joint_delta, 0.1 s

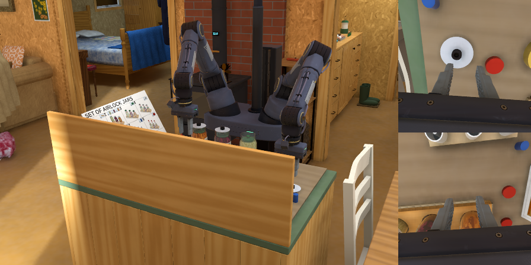R joints -26 41 -13 88 -12 58 22, 506 -94 160, -1 0 -100, 0 -100 0, 36. L joints 27 41 12 83 -33 54 1, 514 382 75, -1 0 -100, 0 -100 0, 36. Torso joints 588. Base. Camera 1903 857 783, -79 -50 -35, -52 85 -3

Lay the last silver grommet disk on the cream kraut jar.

R499498500502499498501500 L514531495467498492480500 B500500500
